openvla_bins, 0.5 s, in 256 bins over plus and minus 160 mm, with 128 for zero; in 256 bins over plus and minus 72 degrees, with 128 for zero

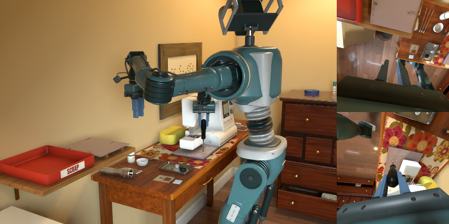R 180 60 1756, 3 89 46, -100 0 8, 25. L -115 7 1324, 1 98 21, 51 -19 84, 23. Base. Camera 1382, -2 -98 -21

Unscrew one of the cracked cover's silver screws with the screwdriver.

129 129 128 125 45 86 1 128 128 128 128 128 128 54 128 128 128
